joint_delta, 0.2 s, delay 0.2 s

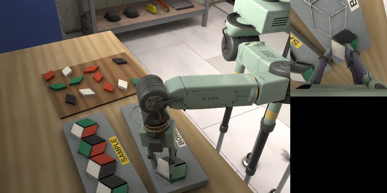R joints -84 104 87 87 79 101 110, 626 365 69, -13 6 -99, -91 40 14, 37. Torso joints 572. Camera 785 835 712, -17 -76 -63, -97 23 0

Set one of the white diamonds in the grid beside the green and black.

R499492507506507491496463
